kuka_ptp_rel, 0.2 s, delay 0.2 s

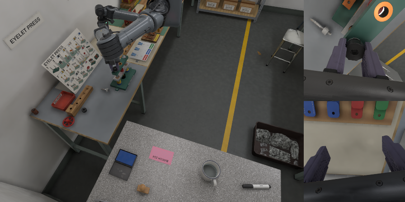R joints 18 -7 -7 91 -13 -111 21, 516 -138 935, 0 0 -100, 0 100 0, 94. L joints 102 63 -124 131 -69 -10 -102, 328 299 984, 0 0 -100, -97 -24 0, 30. Torso joints 514. Base. Camera -63 1172 1919, 9 -55 -83, -99 -12 -4

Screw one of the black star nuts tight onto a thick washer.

L: PTP_REL {A1 -0.02, A2 0.01, A3 0.05, A4 0.00, A5 -0.02, A6 -0.01, A7 -2.81}
L: GRIP(20.5)
